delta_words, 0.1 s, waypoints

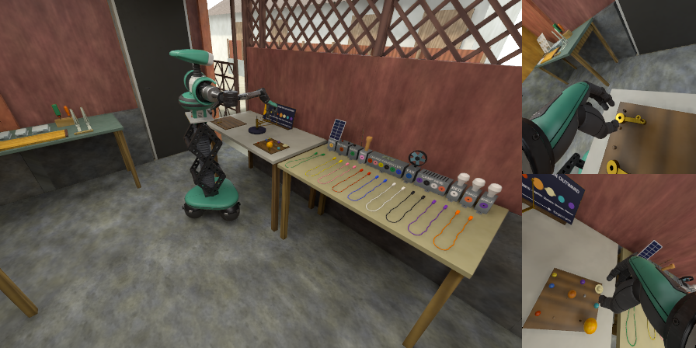R 81 587 1850, 0 100 0, 91 0 42, 20, tips 15 22 125, 15 72 125, 6 43 74, -10 40 66, -21 39 60. L -539 791 2492, -5 100 6, 98 6 -18, 28, tips 15 -25 124, 24 -68 125, 6 -68 125, -10 -40 66, -22 -39 60. Base. Camera 1659, -1 53 85, 100 1 0

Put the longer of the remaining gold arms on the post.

R right 0 open 1t500501500i500500500m500500500r500501499l501500499 L left 4 down 1 away 2 tipaway 0 close 1t499500500i500501500m500500500r500500499l500500500 B500501500
